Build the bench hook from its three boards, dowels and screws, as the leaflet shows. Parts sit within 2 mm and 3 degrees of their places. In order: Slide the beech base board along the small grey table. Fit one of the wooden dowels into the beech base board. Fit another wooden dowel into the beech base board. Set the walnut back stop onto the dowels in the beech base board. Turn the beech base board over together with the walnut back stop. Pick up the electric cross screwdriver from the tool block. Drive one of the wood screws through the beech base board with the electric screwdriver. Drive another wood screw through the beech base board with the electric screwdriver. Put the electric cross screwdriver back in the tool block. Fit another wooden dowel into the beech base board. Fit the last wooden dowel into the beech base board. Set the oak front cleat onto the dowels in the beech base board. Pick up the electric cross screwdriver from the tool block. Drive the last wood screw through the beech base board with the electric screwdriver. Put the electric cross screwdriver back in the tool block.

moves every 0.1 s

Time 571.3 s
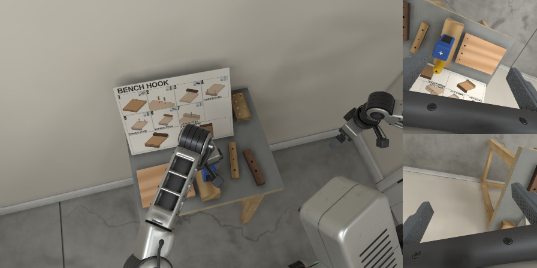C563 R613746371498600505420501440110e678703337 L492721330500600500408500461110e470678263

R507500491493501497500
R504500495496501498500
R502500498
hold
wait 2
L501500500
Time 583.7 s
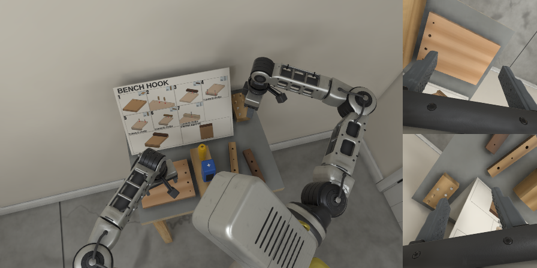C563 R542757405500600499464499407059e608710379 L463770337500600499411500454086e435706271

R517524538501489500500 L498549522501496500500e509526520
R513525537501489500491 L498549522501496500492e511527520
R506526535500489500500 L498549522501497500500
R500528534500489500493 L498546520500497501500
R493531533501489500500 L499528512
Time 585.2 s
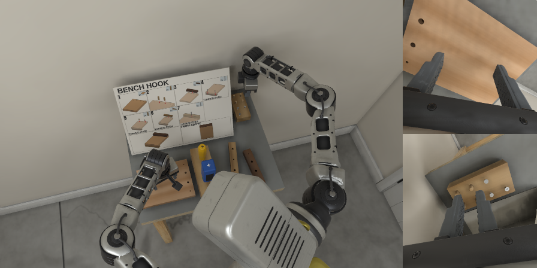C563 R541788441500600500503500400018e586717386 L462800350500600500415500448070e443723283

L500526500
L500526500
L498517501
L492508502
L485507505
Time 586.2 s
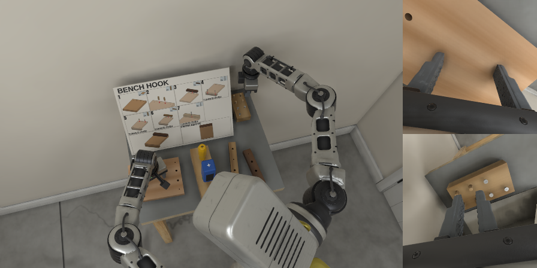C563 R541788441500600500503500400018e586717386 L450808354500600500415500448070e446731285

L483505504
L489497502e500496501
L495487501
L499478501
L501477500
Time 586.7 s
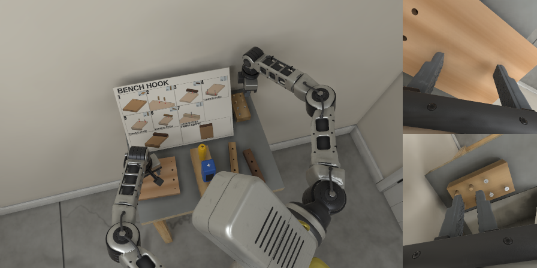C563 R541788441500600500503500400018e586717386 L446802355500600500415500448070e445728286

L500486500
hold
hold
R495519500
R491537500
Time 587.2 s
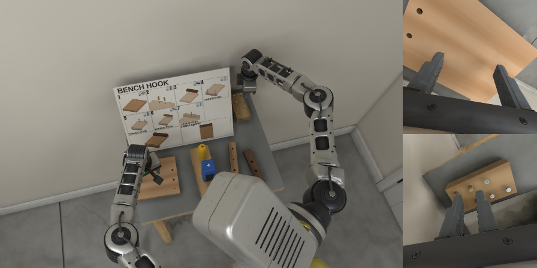C563 R540793441500600500503500400018e584719386 L446799355500600500415500448070e445726285

R492538501
R497528501 L500500500
R500515500
R500505500
hold
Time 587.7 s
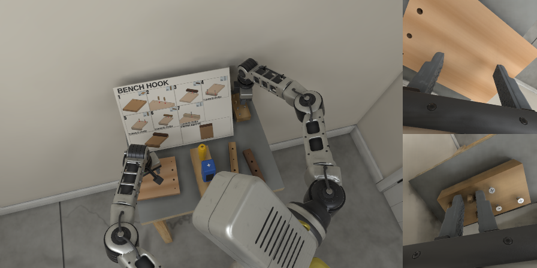C563 R538803441500600500503500400018e580725386 L446799355500600500415500448070e445726285

R500500500500500500482
hold
hold
hold
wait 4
R501485497500501500500 L502482491
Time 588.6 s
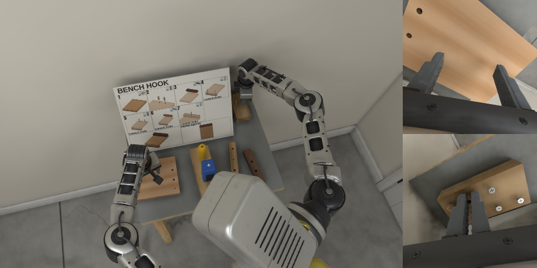C563 R539803441500600500503500400006e580725386 L446799355500600500415500448070e445726285

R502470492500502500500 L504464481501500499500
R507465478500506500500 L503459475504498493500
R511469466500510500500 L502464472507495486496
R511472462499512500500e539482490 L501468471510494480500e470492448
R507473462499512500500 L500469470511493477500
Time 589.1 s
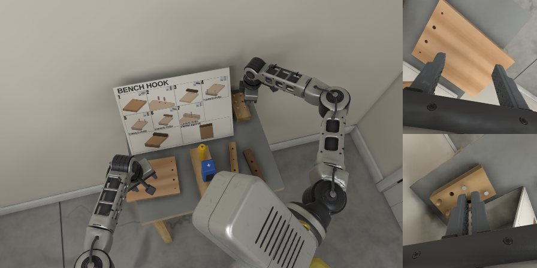C563 R542787428500600501489501401006e597716384 L448780342518598511420521444066e430717265

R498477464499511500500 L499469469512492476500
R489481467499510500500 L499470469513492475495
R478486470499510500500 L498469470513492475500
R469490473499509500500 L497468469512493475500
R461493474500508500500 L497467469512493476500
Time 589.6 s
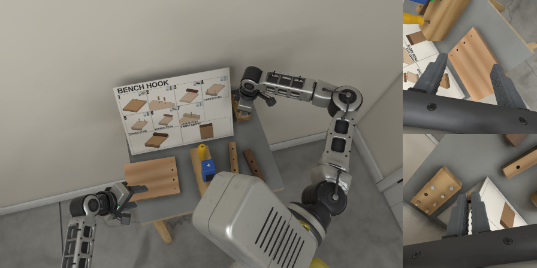C563 R534777411500600500470500404005e600713383 L447763325554575537448565445061e424723232

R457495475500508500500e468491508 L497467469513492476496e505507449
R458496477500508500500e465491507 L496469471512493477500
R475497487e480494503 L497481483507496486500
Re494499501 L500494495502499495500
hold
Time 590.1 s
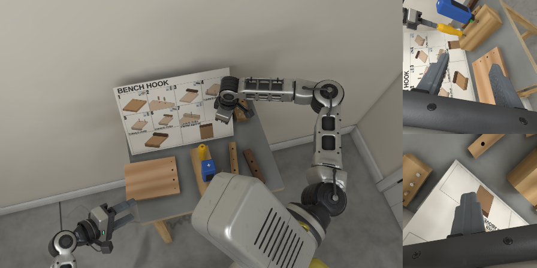C563 R518775401500600500461501408000e588710385 L445751313569548554477585453057e426725214

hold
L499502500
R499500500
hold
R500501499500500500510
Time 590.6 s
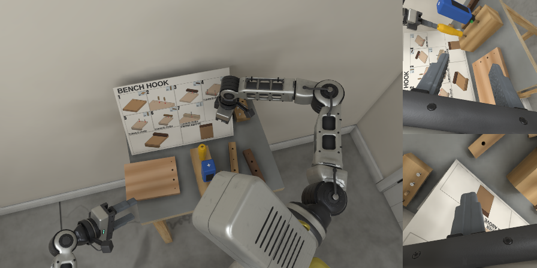C563 R518775402500600500461500408000e588710385 L445751314569548554477585453057e426725214

R501507485501499502508
R502516468502497505511
R503521460502496507500
R503521458502495507510
R502521458502495507500
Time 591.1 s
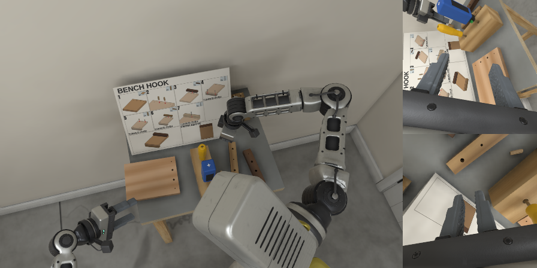C563 R519784386491600503466500406016e595713384 L445751314569549554477585453057e426725215

R502521458502496507506
R503521458502496507500
R503520459502496506500e499508500
R501513472501497504500e498504501
R500505488e500501501
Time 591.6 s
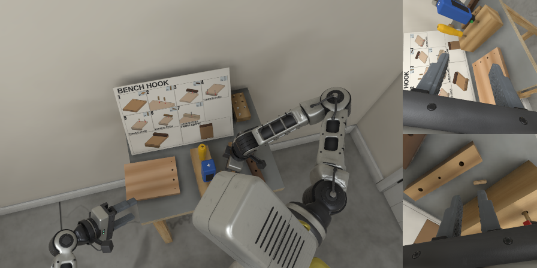C563 R521794365479598506473500404022e597718384 L445751314569549554477585453057e426725215

hold
hold
hold
hold
R500502502494510497500
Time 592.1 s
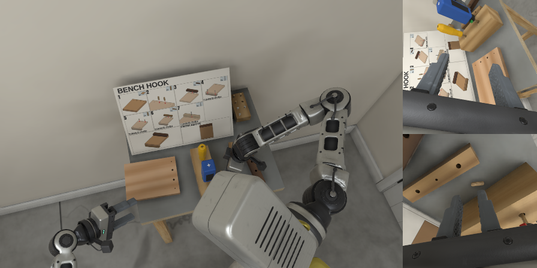C563 R521794364480598505471499404022e597718384 L445751314569549554477585453057e426725215

R499504502488519494500
R499505501485522493500
R499504501485522493497
R499504501485522493500
R498503501485522493500
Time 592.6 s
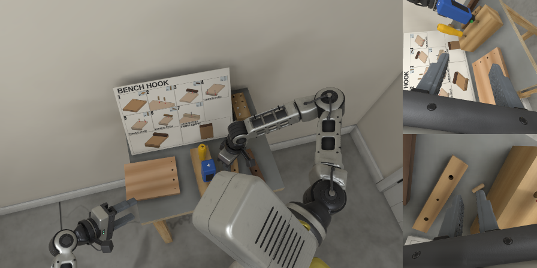C563 R520796365491598483434481428019e593719385 L445751314569549554476585453057e426725215

R498503500485522493500e493501502
R498503500486522493500
R498503501486522493500
R498503501485522493500
R497503501485522493500
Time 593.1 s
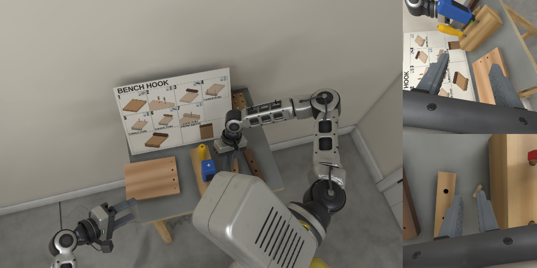C563 R519798365492591459408478468019e591721385 L445751314569549554476585453057e426725215

R496503501486522493500
R496503501486522493500
R496502502485522493497
R496502502485522493500
R496502502486522493500
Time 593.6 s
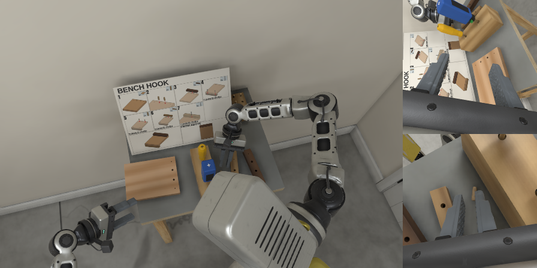C563 R516799366482579441402489515016e590726385 L445751314569549554477585453057e426725215

R496502502486522493500e503503499
R496502502487520494500
R497501502492513497500
hold
hold
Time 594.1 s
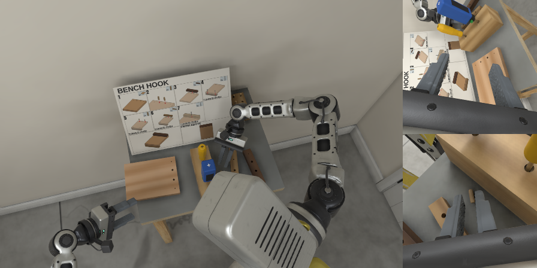C563 R515800367472570435408500539016e592728385 L445751314569549554477585453057e426725215

R500500500500499500500
hold
hold
R498511494500500500500
R496521489
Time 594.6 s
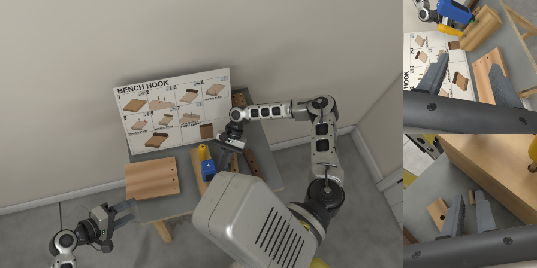C563 R515803365473570434408500538016e591728385 L445751314569549554476585453057e426725215

R497521491
R499516496
R500513498
R500510499
R499506500
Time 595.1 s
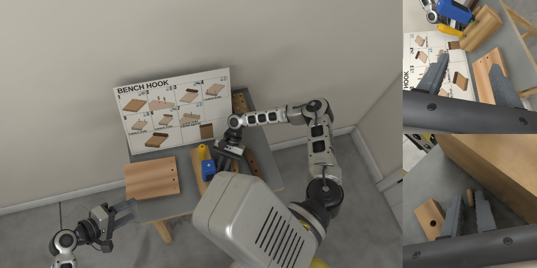C563 R514811363473570434408500538016e588733384 L445751314569549554476585453057e426725215

hold
hold
R500502500500500500484
hold
R500502500
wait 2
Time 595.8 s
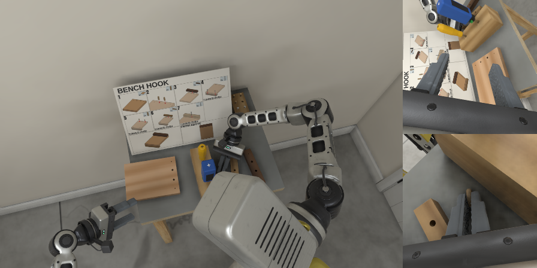C563 R514810363473570434408500538006e588733384 L445751314569549554477585453057e426725215

hold
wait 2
R501489503
R503476507501500500500
R507469514504497500500
R513472520507492500500e508480501
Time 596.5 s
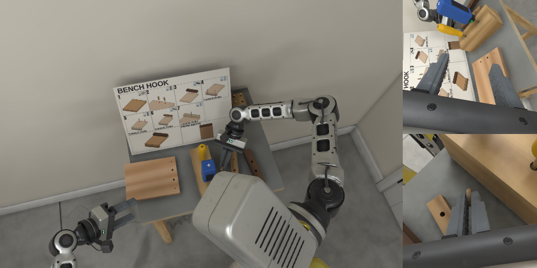C563 R516801368475573436406498535006e591729385 L445751314569548554477585453057e426725215

R518481524512486501500
R520489525516481501500
R521493526518479501500
R521493527518478502500
R521493527518478502500
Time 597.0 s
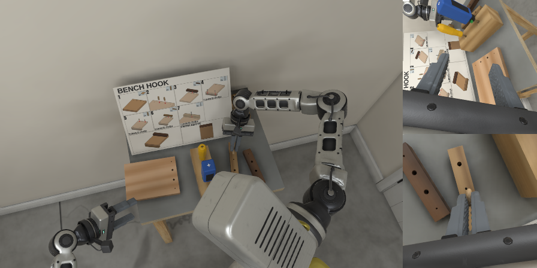C563 R528795382492589456401490497006e595721384 L445751314569548554477585453057e426725215

R521493528519479501500
R520492528519479501500
R519492528518479502500
R518494529518479502500e515492494
R515495530518479502500
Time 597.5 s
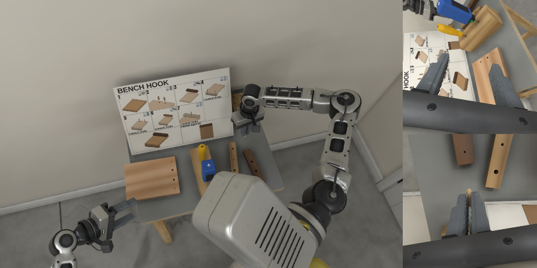C563 R538791398500599488411495455006e603717382 L445751314569549554477585453057e426725215

R511496530516480505500
R508499530514480509500
R505501530512480513500
R502503531510479516500
R499504531509479517500
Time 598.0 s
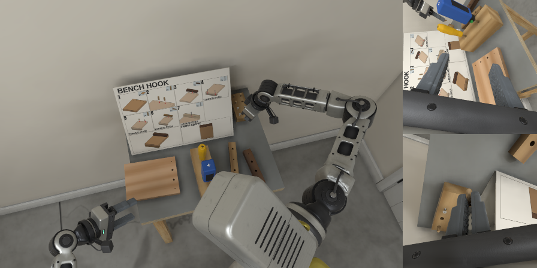C563 R541791415478597508437492423006e613719377 L445751314569548554477585453057e426725215

R498505531509479517500
R498505531509479516500
R498505530509479516500
R498505530509479517500
R498504530509479517500
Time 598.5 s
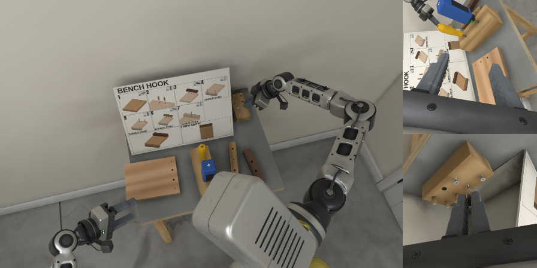C563 R540794432445583508474492404006e615722376 L445751314569549554477585453057e426725215

R498504530510479516500
R498504527510480515500
R499502516506487510500
hold
hold
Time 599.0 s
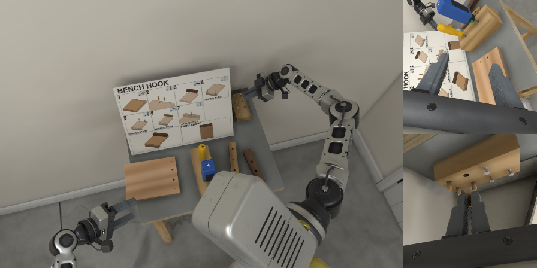C563 R539795441430572501498500400006e606728380 L445751314569549554476585453057e426725215

R500499500
R500502500
R500510500
R500517500e496512499
R501516501
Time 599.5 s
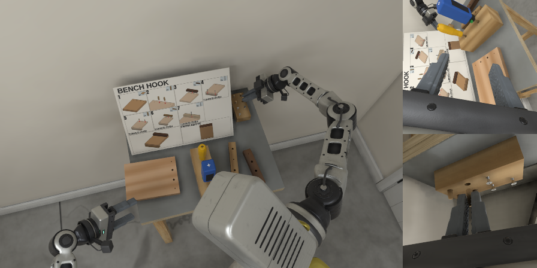C563 R539800441430572501498499400006e605731380 L445751314569549554477585453057e426725215

R501512500
R500505500
hold
hold
R500500500500500500512
hold
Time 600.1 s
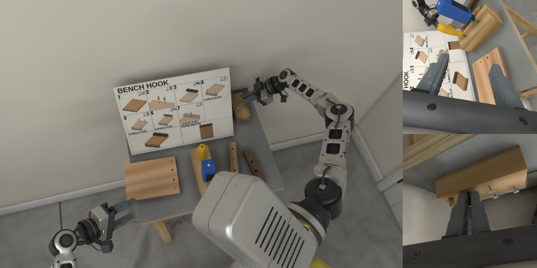C563 R539802441431572501498500400006e604732380 L445751314569549554477585453057e426725215

hold
hold
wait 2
R500500500500500499500
R500498500500499490500
R500496499500498480500
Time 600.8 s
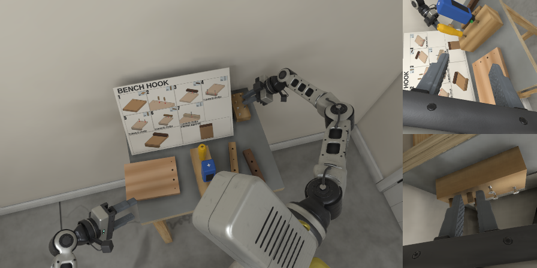C563 R540802441435576501498500400018e604731380 L446751314569549554476585453057e426725215

R499494499500498475500
R501493500500499474500
R502492501501499474500
R502492501500498474500
R502492500500498474500
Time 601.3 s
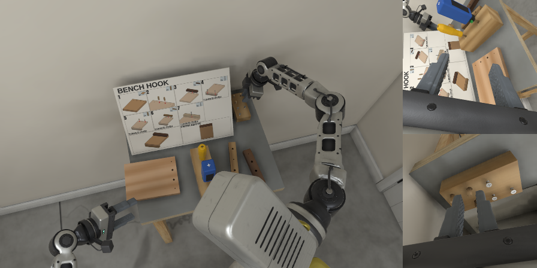C563 R540797441477597500502500400018e593723385 L445751314569549554476585453057e426725215

R502492500500499476500
R501495500500500485500
hold
hold
R500500500
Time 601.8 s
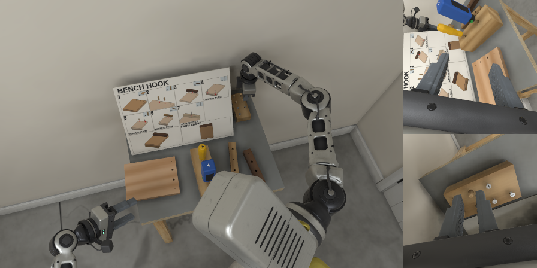C563 R541795441500600500502500400018e584721386 L445751314569549554476585453057e426725215

R499501500
R496508500
R493516500500499500500
R495519500
R498516500
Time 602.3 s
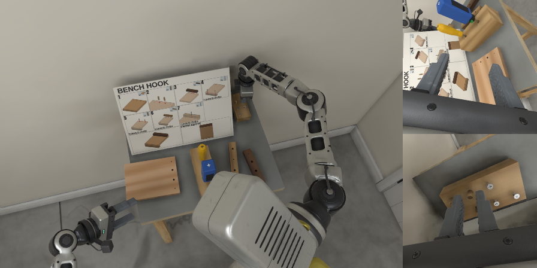C563 R539801441500600500503500400018e580724386 L445751314569549554477585453057e426725215

R500509500
hold
hold
R500500500500500500482
hold
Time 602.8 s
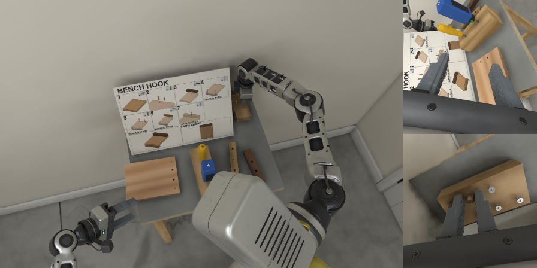C563 R539803441500600500503500400007e580726386 L445751314569549554477585453057e426725215

hold
hold
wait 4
R501485496500501500500 L498488489505497491500
R503470491500503500500 L496475478509494483497
R508464477500507500500e535477497 L495470472510493480500
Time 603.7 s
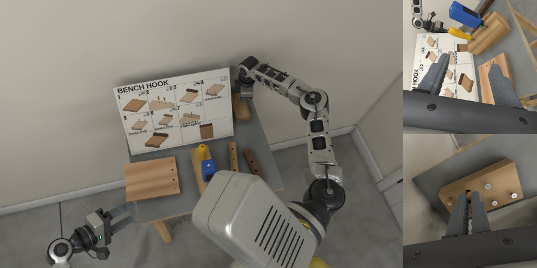C563 R539797439500600500501500400006e584722386 L445746309572536560490590458054e429726208

R511469467500510500500e541479493 L496472474510494481500e514504469
R509479471500509500500e532487493 L497478481508496485500e512513478
R505487480499506500500 L498485487506497489500e510519486
R502489484499505500500 L498488489505498491500e510521489
R502489485499505500500 L498489489504498492497e510521491
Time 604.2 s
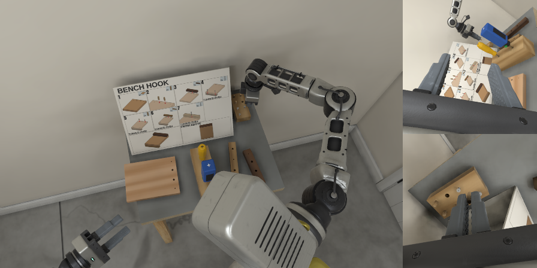C563 R543785426500600500487500401006e599715383 L443735299572508569517594472054e435732196

R501489484500505500500 L497490490504498493497e510520492
R494487477500507500500 L498493494503498495500e506512496
R486484471500509500500 Le502505499
R474486471500509500500 L500499500500500500500
R465491472499509500500
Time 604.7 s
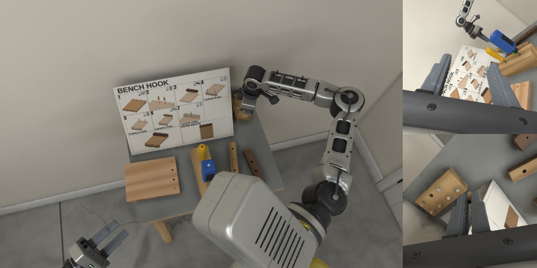C563 R537778413500600501473501404006e602713382 L442731296571500571524594476051e438738194

R458493474499509500500 L499501500
R456495475500508500500e466492508
R454495475500508500500e461492507
R454495475500509500500e460493505
R454497476500509501500e460493502 L500500500
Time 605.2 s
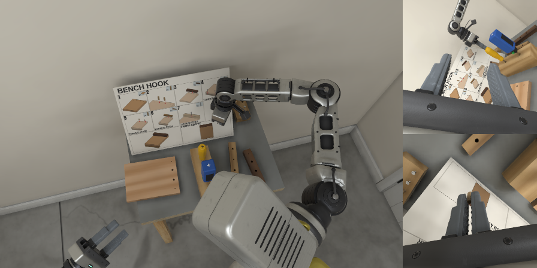C563 R513775398501600501457501410006e583709386 L442732296571500571524594476051e438737194

R454499476500509501500
R454500477500510501500
R453501478500510500500
R453504479500511500500
R453506478500511501500e454501488
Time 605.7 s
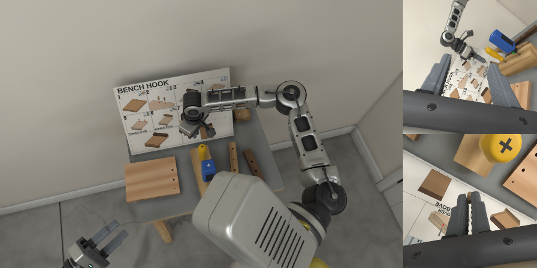C563 R487775386501600500441501420006e558709383 L442732296571500571524594476051e438738194

R458511478500511501500
R464516478500510501500
R473525476500509501500
R481532474500507500500
R488538473500506500500
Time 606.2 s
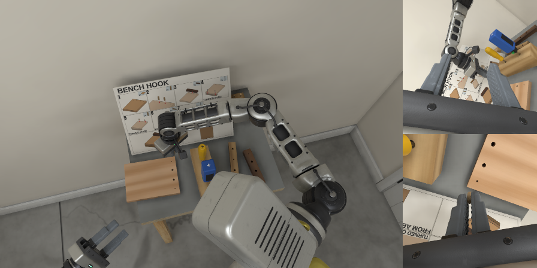C563 R469786373501600500427500431006e539715376 L442732296571500571524594476051e438738194

R492539475500506501500e486517492
R496525485
R499508495
R501500499500500500500
hold
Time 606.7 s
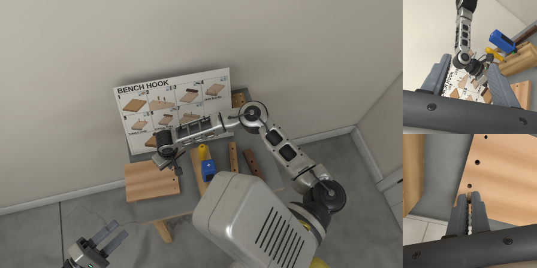C563 R467797365500600500424500436006e535720374 L442732296571500571524594476051e438738194

hold
R500509501
R500517501
R501518500
R500512500
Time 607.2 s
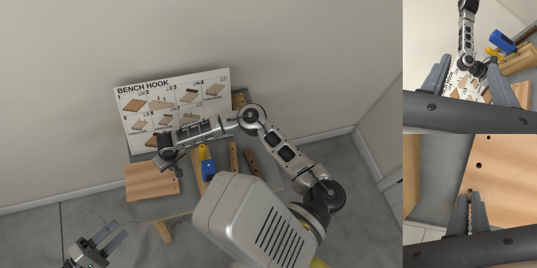C563 R468803366500600500424500435006e535723373 L442732296571500571524594476051e438738194

R500511500
R500510500
R500507500
hold
hold
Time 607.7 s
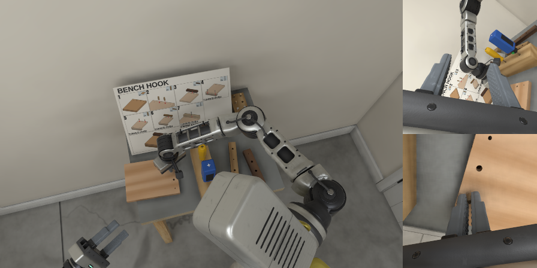C563 R467805365500600500424500435006e534725373 L442732296571500571524594476051e438738194

R500502500500500500510
R500499501
hold
R500496500
R500492500
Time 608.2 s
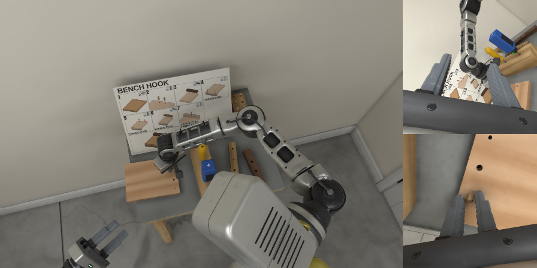C563 R467805366500600500424500435016e534725373 L442732296571500571524594476051e438738194

R500487500
R500490500
hold
hold
R500500500500500500484
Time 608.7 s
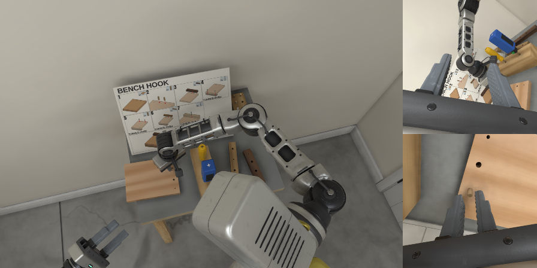C563 R467801366500600500424500436016e535723374 L442732296571500571524594476051e438738194

hold
hold
hold
R500501500
R500506500
R500511500
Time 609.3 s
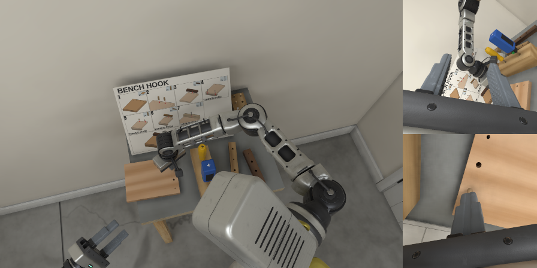C563 R467802366500600500424500436000e535723374 L442732296571500571524594476051e438738194

R500512500e495503497
R500514500e495505497
R500518500
R500520500
R500519500
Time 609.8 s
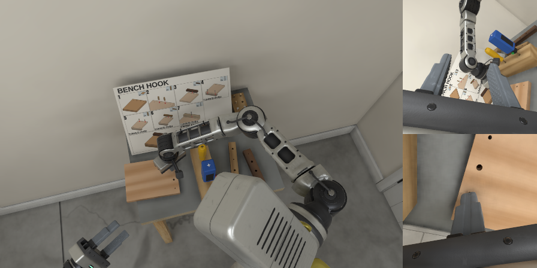C563 R467805366499600501424500436000e534724373 L443731296571500571524594476051e438738194

hold
hold
R500497501
R500475503499499499510
R501457510500496500500
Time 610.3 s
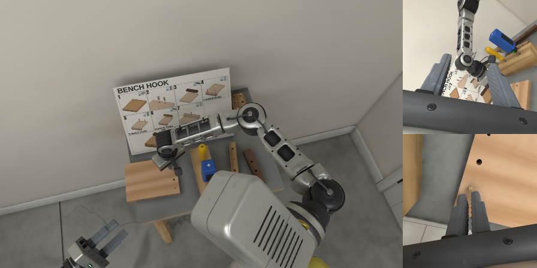C563 R467798367501600500425500434010e535722374 L442732296571500571524594476051e438738194

R505452516500492501512e513473508
R509457521500491500500e515476508
R514464523500490500500e518480509
R523474523500488500500
R533482524500486500500
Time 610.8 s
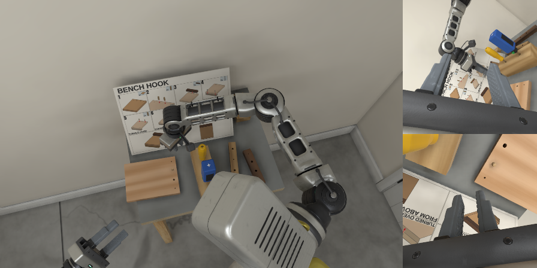C563 R476778378500600501439500421018e545711379 L442732296571500571524594476051e438738194

R540489524500486499500
R543493524500486499500
R545496523500485500500e544496510
R545497524500486500500
R545499524499488499500
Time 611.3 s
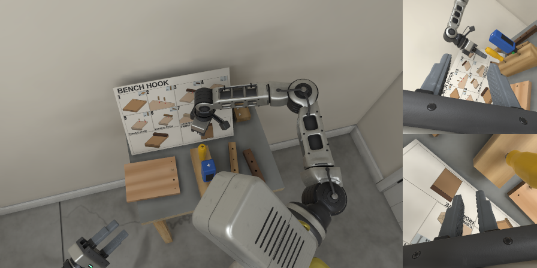C563 R500775392499600500463500407018e569709385 L442732296571500571524594476051e438738194

R544501524499489499500
R544502525500489500500
R544503526501490500500e538502497
R544504526500490499500
R544504525500490499500
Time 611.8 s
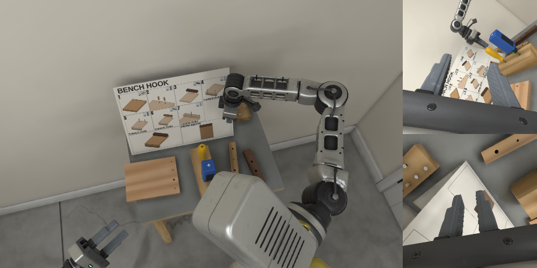C563 R524777406500600500482500402018e591711385 L442732296571500571524594476051e438738194

R543504526500490500500
R541505526500490500500
R533507529500490501500
R522510533500490504500
R508514537500489508500
